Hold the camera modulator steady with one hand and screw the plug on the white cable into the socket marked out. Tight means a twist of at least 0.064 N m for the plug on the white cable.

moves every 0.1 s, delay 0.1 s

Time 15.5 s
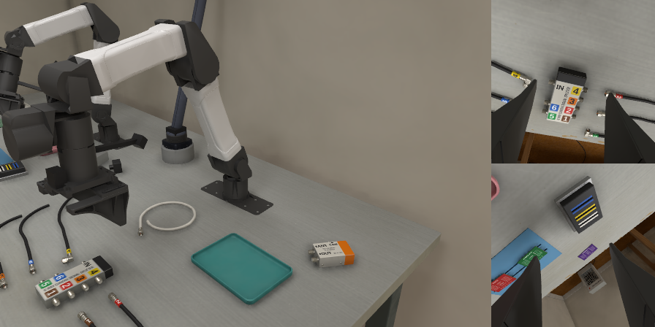C525 R332597515480587454543466416075 L437600402501600502575501434075

hold
R502498497500499500500 L503500500500498500500
R506494492500497501500 L507501500501494501500
R514492483500494503500 L515501501501488501500
R522490473500491505495 L526501500502482501500
R531491466501487506500 L535500499502476501500
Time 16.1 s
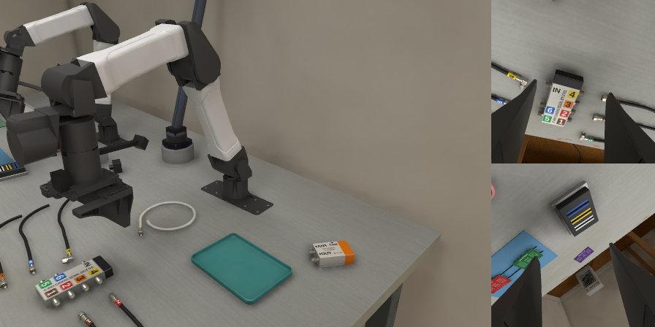C525 R334597512481587454546467418075 L440601403501600503580501439075

R539493462501485506500 L541500498503471502500
R546494461501484506500 L545501496504468502500
R551493462500483506496 L546502494504467502500
R553492462500483506500 L547504491505467502500
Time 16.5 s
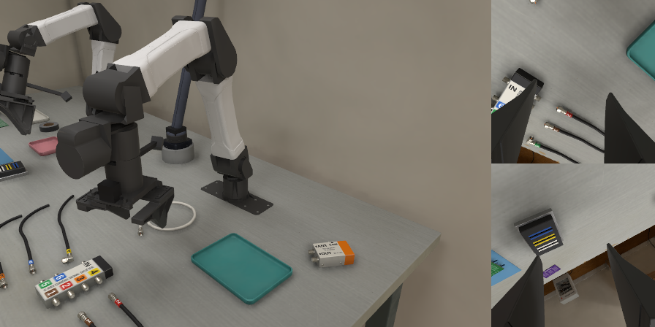C525 R350595498485587453563472428070 L455602401498600507596504472075

R553494463500483506500 L547505489505468502500
R553496462500483506500 L548505488505467503500
R553497461500483506495 L546506490505467503500
R552497459499483506500 L545507492506467503500
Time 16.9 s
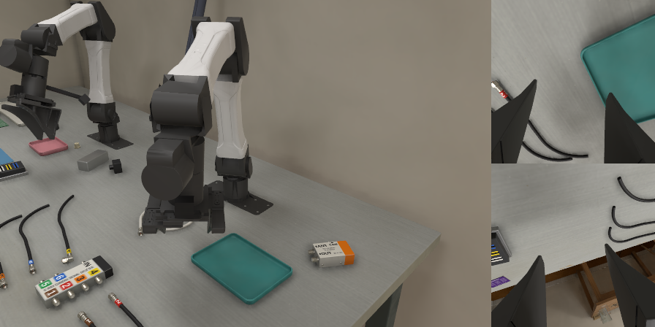C525 R370593485490586451580478445066 L473603396492599510598507517075

R553498456499482506500 L545508495507467503500
R552500456498482506500 L546507499506467503500
R552503457498482506496 L546506504506468503500
R553507459498482506500 L547506508506467504500
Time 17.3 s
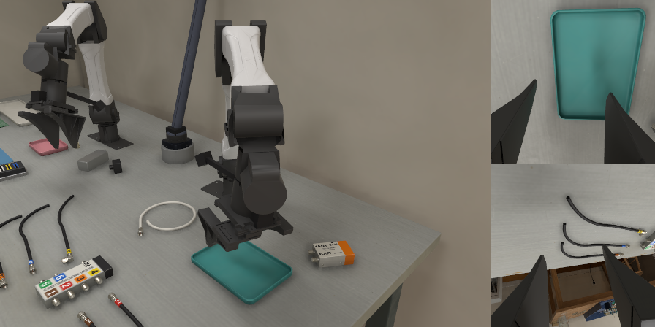C525 R390593469495585448593484466061 L491605394484598510581508558075

R555510459498482505500 L545506511506467505500
R556514458498482505500 L545506514506467505500
R555516459497482505495 L543507515507468505500
R554518460497482505500 L542507515506468506500
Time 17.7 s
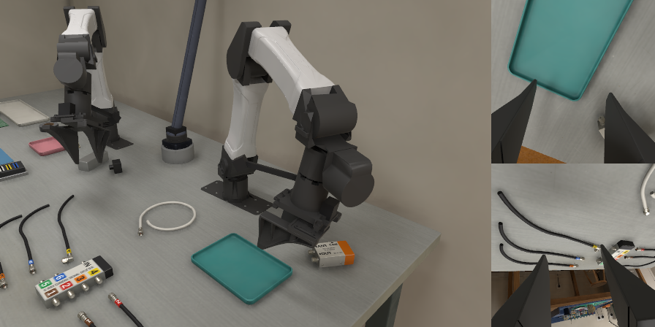C525 R411596453502584445599490489057 L510606396476597505548507587075

R554518461498482505500 L542506513505467506500
R550519463498483505500 L541505510505469506500
R546523469498484504500 L538505507504472506500
R536526478499488503500 L530505504502479504500
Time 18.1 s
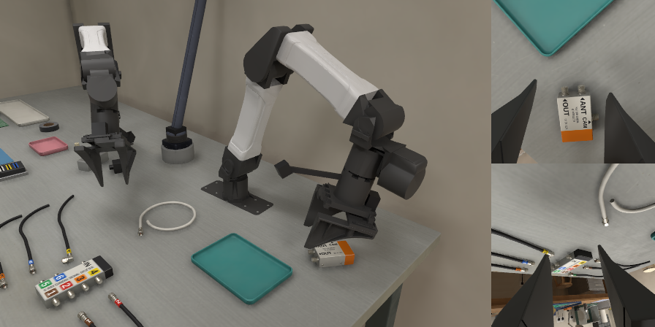C525 R431601437510581443599496512052 L526608401469595500507503600075

R526526484499491502497 L521503502502485503500
R516520491500494502497 L513502500501491502500
R509512496500497501500
hold
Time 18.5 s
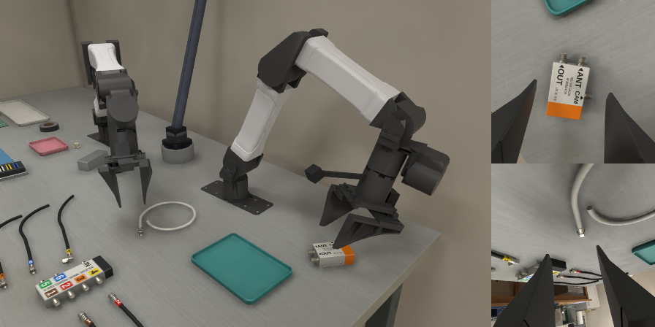C525 R440609431514581443597500524049 L535610403467594495485500599075

hold
hold
L501500498
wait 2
R504505499500499500495 L500502498
R504506495499499500500 L498507498501499502500
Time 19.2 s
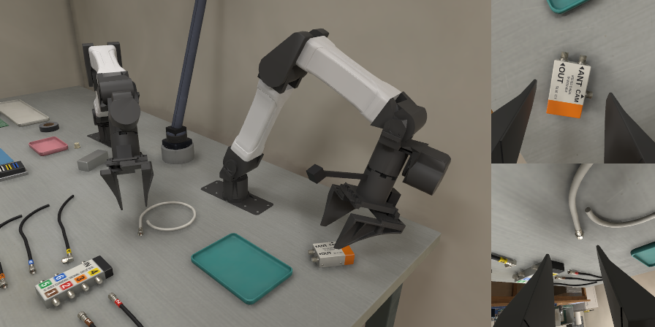C525 R441609430515580442597500524047 L536610403467594495485500599075

R505508489498500500488 L496514498
R509512483497500500500 L493520498502498503500
R513516479496500500494 L490523498502498504500
R512518481496500500500 L490524498
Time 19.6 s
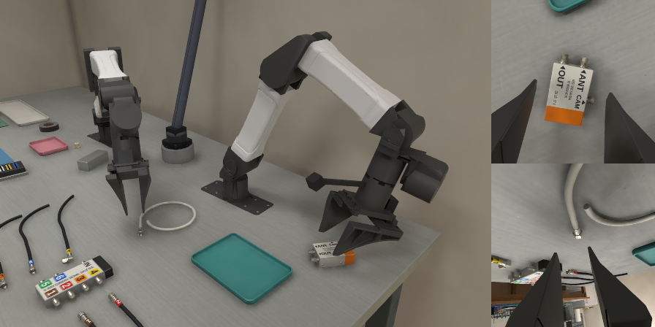C525 R443612426515579440597500524026 L535614402465594496483498599075

R509517486 L492522499501500503500
R505514492 L494518499
R503510496 L495514499
hold
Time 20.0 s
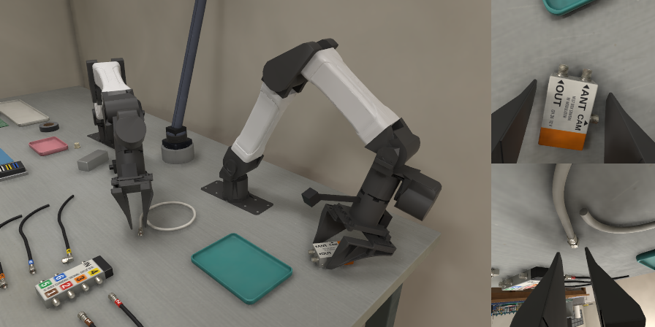C525 R445617422515577438597500523026 L533621402464593496483497599075

R502507501 L497505500
R501507502500499501500
hold
hold
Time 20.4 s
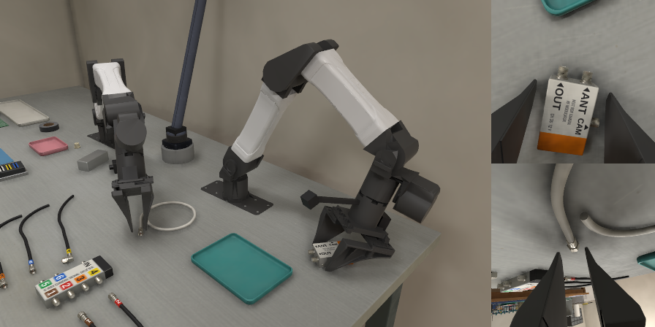C525 R445619421515577438597501524026 L533622402464593496483497599075

R502500501500500501497 L497504500500499502460
R502503501501500501497 L497504500500499502460
R502504500 L497504499501500501460
R503506499 L498504498500500501460
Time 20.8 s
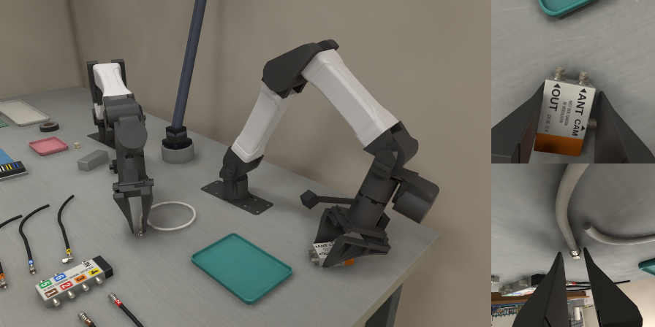C525 R445619422514578439597501524023 L532622402463593497483497599055

L499504498500500501490
L499504498500500501490
R502507500 L499504498500500501490
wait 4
L499504498500500501515
hold
hold
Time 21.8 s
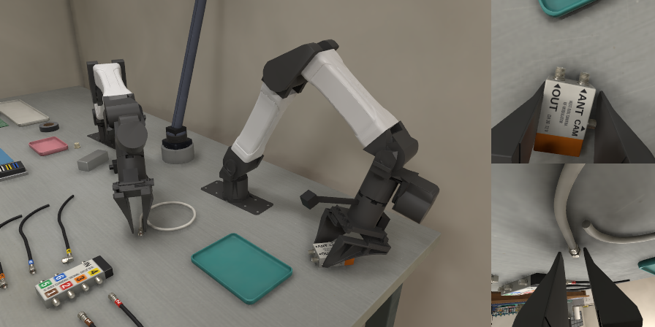C525 R445619422514578439597501524023 L532622402463593497483497599065

hold
R502509500 L500502497499500497500
R503511501 L502499496499501490500
R503512501 L503497496499502487500
R502514503501499501500
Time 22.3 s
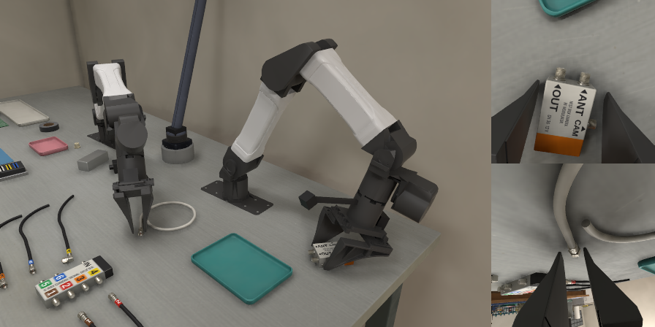C525 R445619421514577438597501524023 L532622402467594497483497599070

R502513503 L502497497498500495500
L501498499
hold
L500498500500500499500
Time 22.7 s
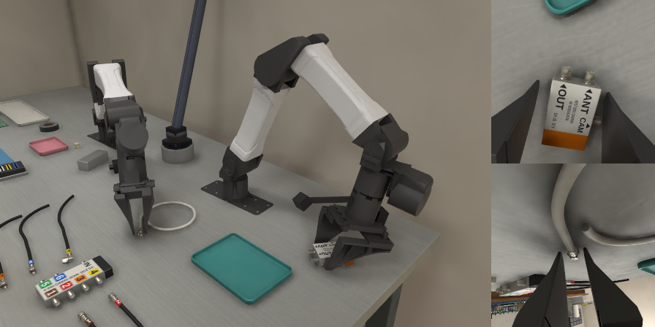C525 R446620421515577438597501524023 L533621401474597496484499599070

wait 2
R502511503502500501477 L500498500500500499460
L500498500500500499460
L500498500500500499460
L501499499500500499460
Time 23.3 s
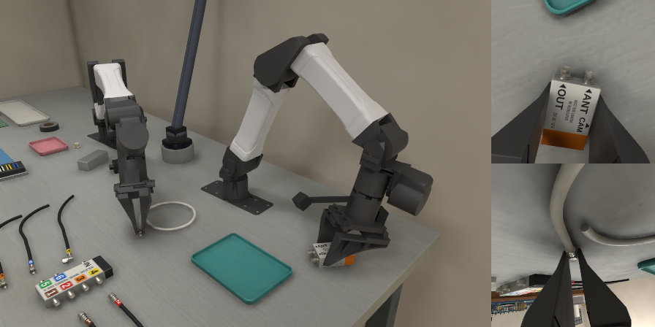C525 R446620421514577438597501524012 L533621401474597497485499599045

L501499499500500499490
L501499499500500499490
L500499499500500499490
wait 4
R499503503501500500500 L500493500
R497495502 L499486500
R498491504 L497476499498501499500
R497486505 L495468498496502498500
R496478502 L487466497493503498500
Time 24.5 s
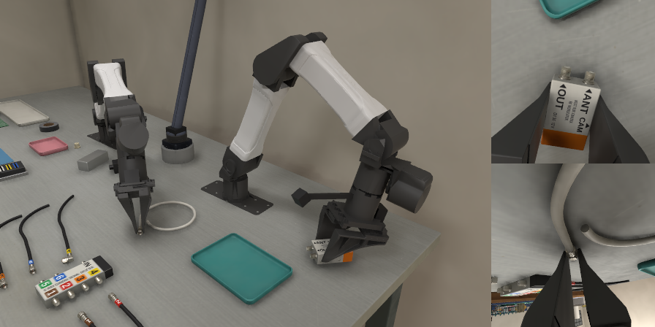C525 R445620422514578439597501524012 L532618402473596498485498599045

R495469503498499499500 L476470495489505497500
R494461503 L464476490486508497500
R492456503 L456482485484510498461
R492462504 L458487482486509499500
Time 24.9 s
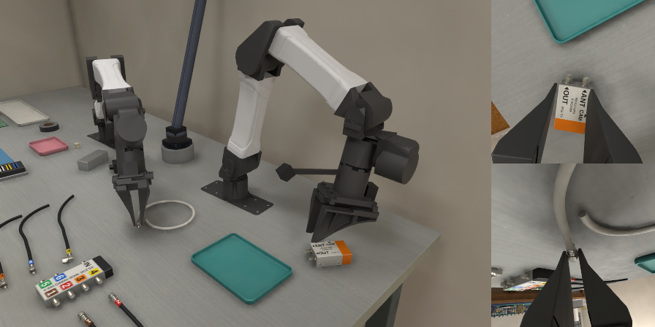C525 R443614424514578439597502525013 L524608399477596487491511599034

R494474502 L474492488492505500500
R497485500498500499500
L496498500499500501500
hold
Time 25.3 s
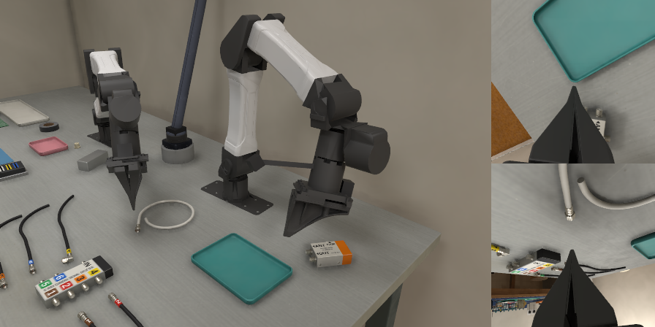C525 R441607425514578439597501524000 L514605394477595478499523597000

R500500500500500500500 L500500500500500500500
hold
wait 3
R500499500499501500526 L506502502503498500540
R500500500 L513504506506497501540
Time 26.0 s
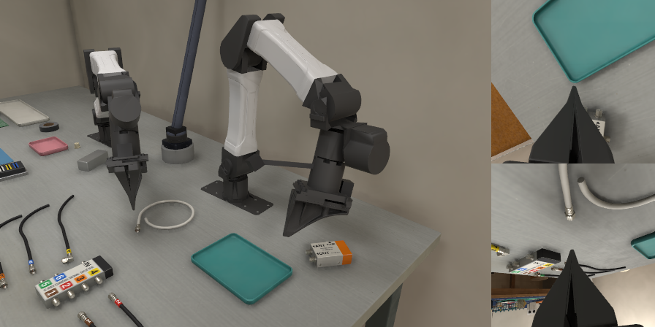C525 R442607425514578439597501524000 L514605395477595478499523597000

R499503500499503499500 L521506509509495502540
R500503501499503499500 L528508511511493502540
R500503500499504499500 L532510511513492502524
R501501499498503499500 L532512510513492501500
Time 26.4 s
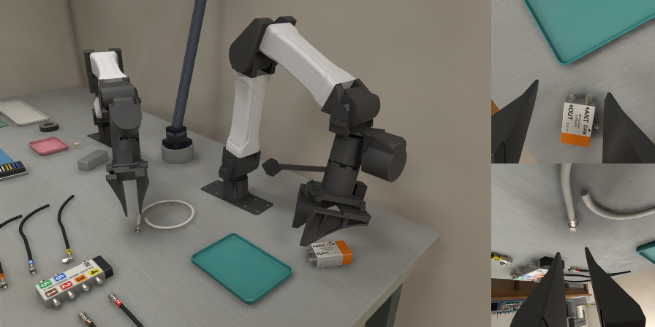C525 R442611425512578439598501522026 L522607399475596488491510599075

R503501499497503499500 L529517508511493501500
R503504501498503499500 L524522506508494500500
R503506502 L514527504505496500500
R503505502 L505527503503498500500
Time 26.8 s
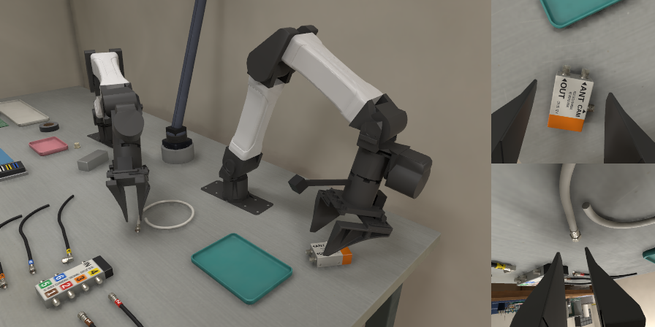C525 R442615425510578438598501517026 L531614402474597498483497599075

R503503501 L500524503502499501500
R503500500498501499500 L499518503
R503496499498501499500 L499512502
hold
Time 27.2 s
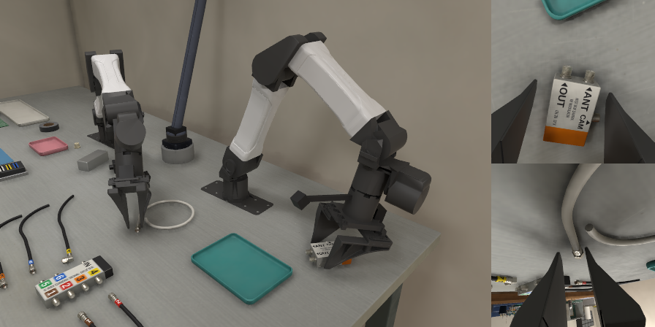C525 R442619426510578438599501517026 L532621402474597498482497598075

hold
hold
hold
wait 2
R505495496498502500497 L499505502502499501487
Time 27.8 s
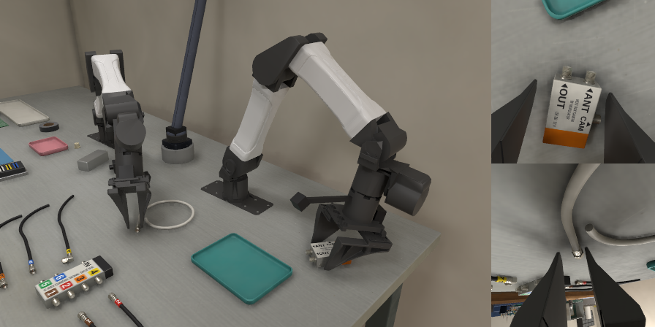C525 R442619426510578438599501517026 L532621402474597498482497598075

R507498494498503500500 L499506502502499501475
R508501493
R506508497500501500500 L499504502501500500500
hold
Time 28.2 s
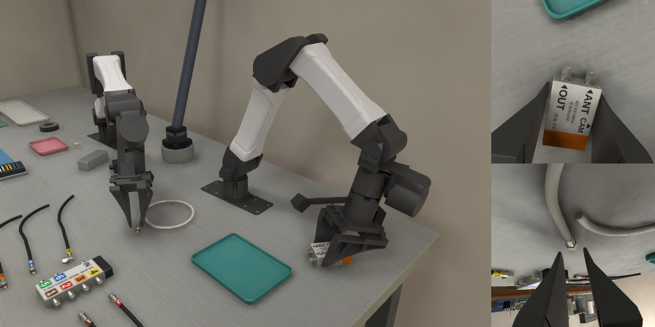C525 R443617424509576436599501514023 L532621402474596499482496598050

hold
R501508501
L500503502501500500460
L500503502501500500460
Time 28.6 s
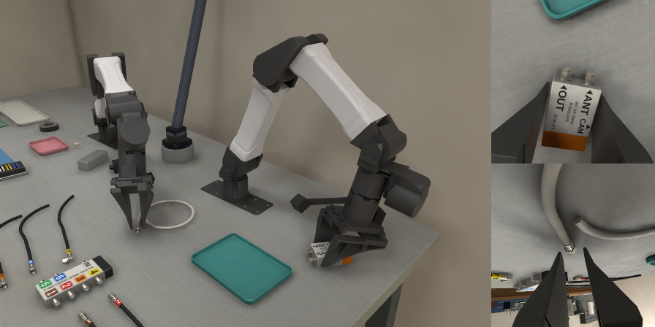C525 R444618424509577436599501514023 L532622402474596499482496598050

L500503501501500500460
L500503501501500500490
L500503502501500500490
L500503502501500500490
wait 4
R501511502
R500514502
R500516503
R500515504
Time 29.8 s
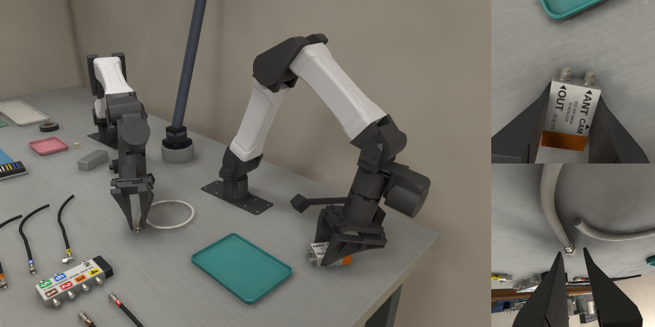C525 R444619424509576436599501514023 L532622402474596499482496598044

hold
hold
R500512503502500501477
R500512503
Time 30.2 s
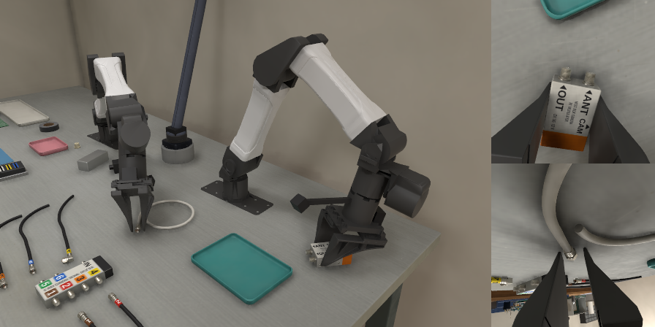C525 R444620424509576436599501514023 L532622402474596499482496598044

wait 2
R500510503 L500501501
R499503502501500500500 L501495500500500500500
R498495502500500500500 L503486499499500499500
R499489502 L500475498498501499500
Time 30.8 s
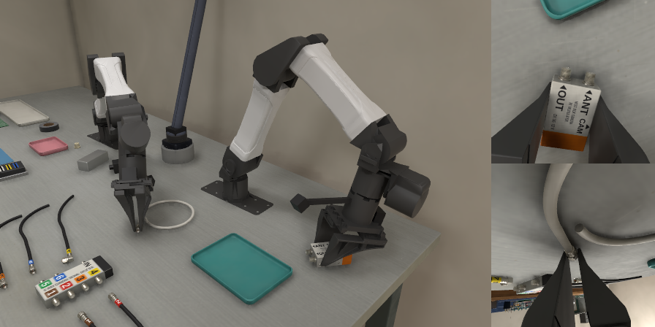C525 R443620424508576436599501514011 L532621402473596499482496598044

R499483503 L496466498496502498500
R497475504499499499500 L485464497492504498500
R496467503 L473468494488506497500
R495461504 L460476488485508497500
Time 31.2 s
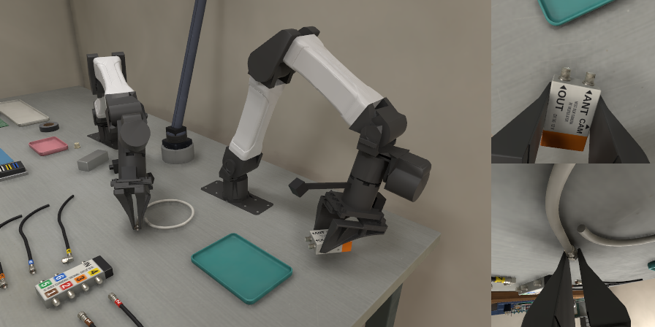C525 R442619425508578437599501514011 L530613402475597497484499599044

R493461505498500499500 L452484482483510498500
R490463505 L449488475482512500500
R489462504 L447489472482512501500
R489461504 L444489475481512503500
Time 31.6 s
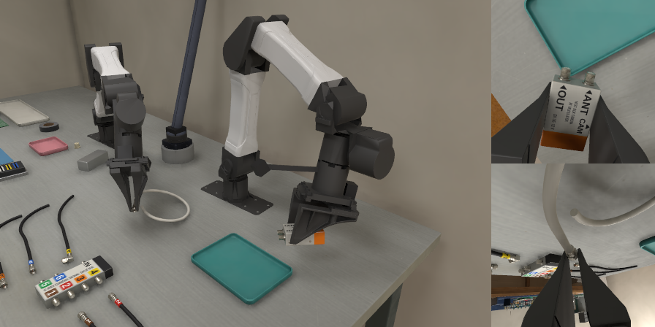C525 R440608427509577437599501514011 L514606395477595480498520598044

R489460504 L439488481481513504500
R489460506498500498500 L437488488482514506500
R488460507498501497500 L435489492483514507500
R486463508498502496500 L435490499483514508500
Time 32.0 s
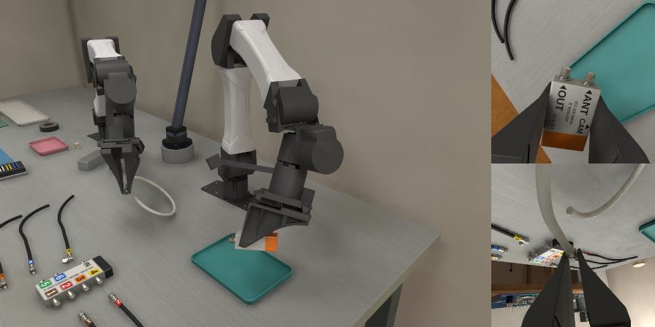C525 R436598429508577437599501514011 L492603386469588463513543589044

R483467509499503494500 L435491505484514509500
R478472512499504492500 L435490510485515510500
R474478516501504491500 L436489514486516510500
R473483520501505489500 L438488518487516511500
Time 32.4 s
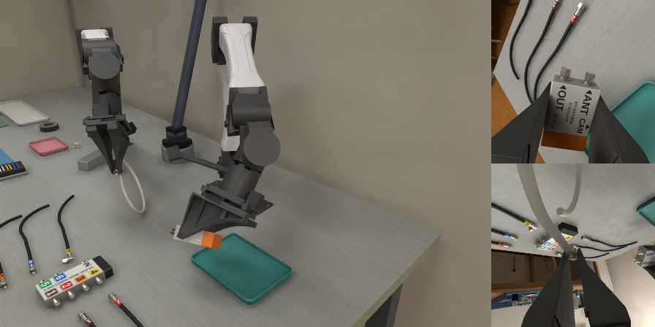C525 R431588433512576436599494511011 L468601387453575454524561575044

R473486521501506488500 L439488522487516512500
R472488523501506487500 L441488524488517513500
R471487522500506487500 L444489526489517512500
R470486522499506486500 L446489530491518512500
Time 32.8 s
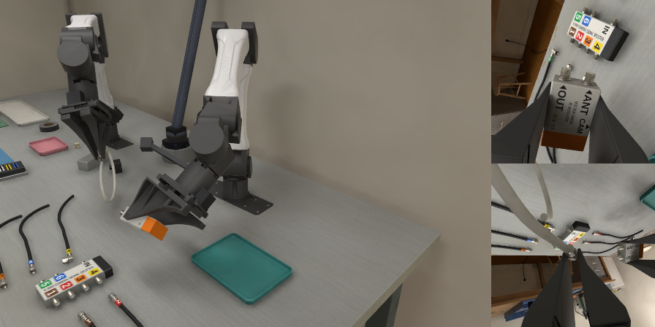C525 R420584440518576438598480504011 L445599394434560455529576558044

R471486522499506486500 L447489535492518513500
R472488521498506486500 L451486541492518513500
R472490520498506487500 L458486546492518513500
R472491520498506487500 L470485552493519513500
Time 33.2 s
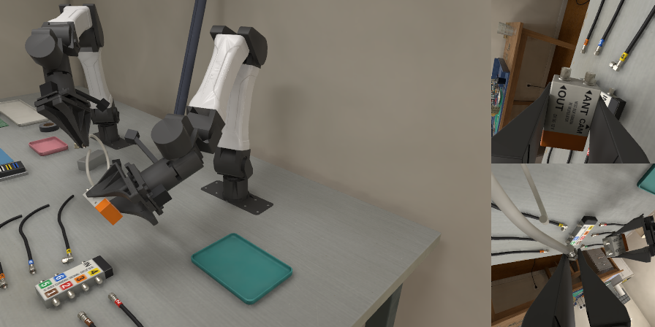C525 R409581449526573437593463496011 L425596407417545467529586543044

R471490520497505486500 L481484556493519514500
R470489521497505486500 L492483559493519514500
R470488521496506487500 L499484559494519514500
R471488521496506487500 L496486555495520513500
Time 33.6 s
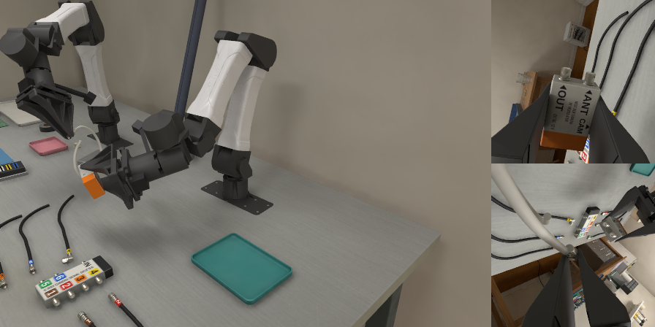C525 R397579457534567434584447490011 L417592427405529486524593529044

R471490521495505487500 L486487549496520512500
R471490521495505487500 L470484540496520512500
R472490521495505488500 L458483533496520512500
R472489522494505488500 L447483526496520513500
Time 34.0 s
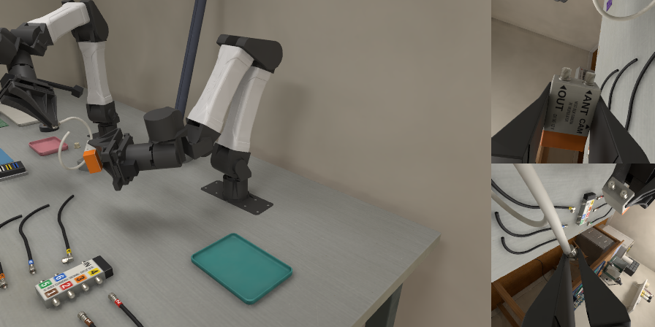C525 R386577465539558428574434486011 L412587446401514510515597519044

R472490521494505488500 L442482523496520513500
R473492520494504489500 L441483524496521513500
R476494517494503490500 L443484526497521512500
R481495515495503492500 L449487525498520511500
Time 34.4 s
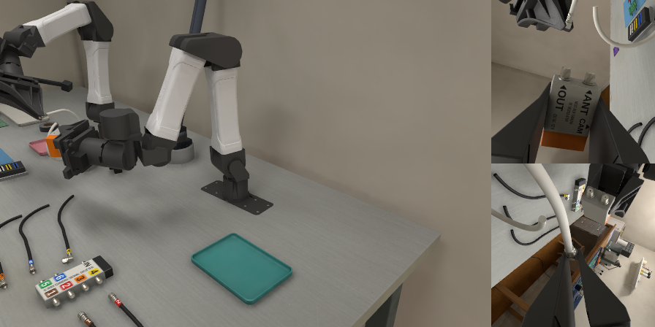C525 R374574473542547423561422486011 L390582455406501535506599513044

R486496513496502494500 L456489523498517510500
R490495510496501496500 L467491518498513508500
R494496507497501497500 L479493513498509506500
R497497504 L489494507499506504500
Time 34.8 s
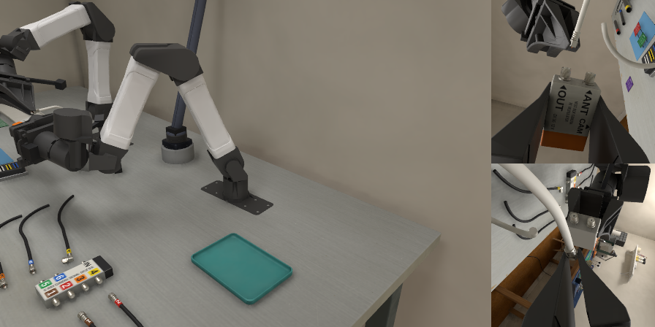C525 R368573477543540419554417487011 L373578463417492555497599511044

R499497502 L495496504
hold
hold
hold
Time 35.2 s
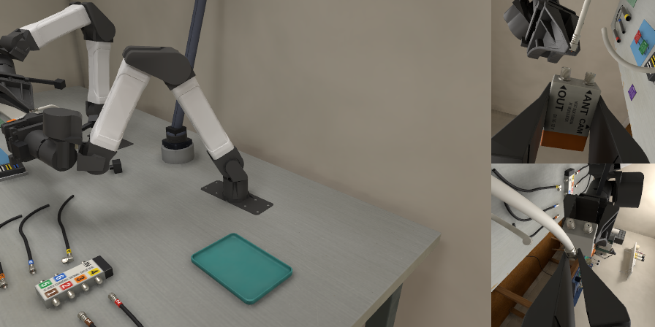C525 R367573478543539419553416487011 L370578465419491558496599511044

hold
hold
hold
hold
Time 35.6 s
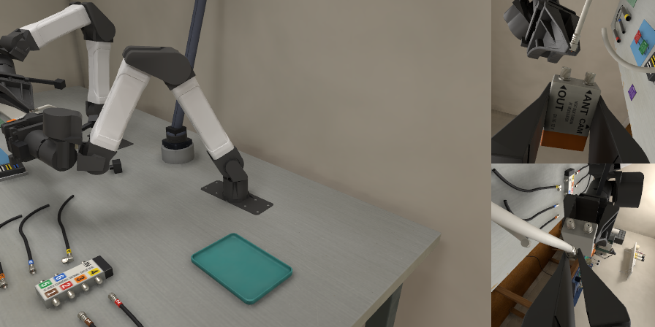C525 R367573478543539419553416487011 L370578465419491558496599511044

hold
hold
hold
hold
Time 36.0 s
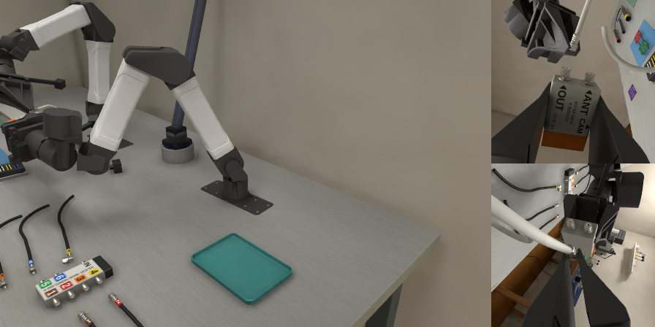C525 R367573478543539419553416487011 L370578465419491558496599511044

hold
hold
hold
hold
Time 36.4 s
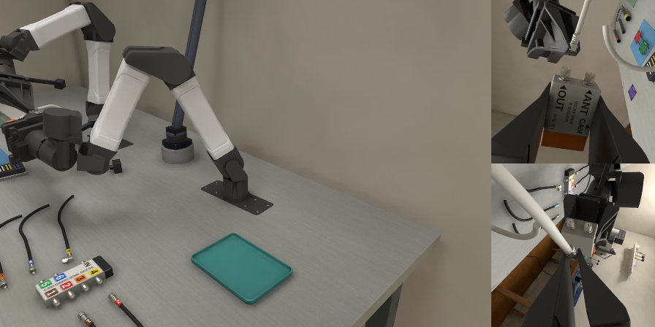C525 R367573478543539419553416487011 L370578465419491558496599511044

hold
hold
hold
hold
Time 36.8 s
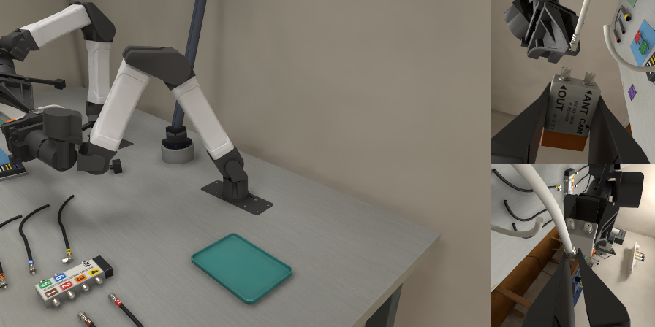C525 R367573478543539419553416487011 L370578465419491558496599511044

hold
hold
hold
hold
